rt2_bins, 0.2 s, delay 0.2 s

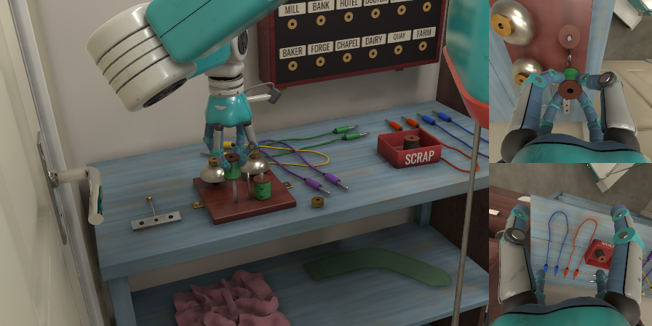R 483 14 981, 0 0 -100, 0 100 0, 126, tips 0 -73 123, 72 0 123, 0 72 123, -72 0 123. L 234 529 910, -1 0 -100, -23 -97 1, 26, tips 0 19 122, 19 0 123, 0 -20 123, -20 0 123. Base. Camera -566 302 1324, 86 22 -45, 22 -97 -5

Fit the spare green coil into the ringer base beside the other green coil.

0 128 128 128 128 128 128 0 128 128 128 128 128 128 128 128 128 128 128 128 129 127 126 127 124 128 233 128 128 128 128 128 128 128 128 128 128 128 128 128 128 128
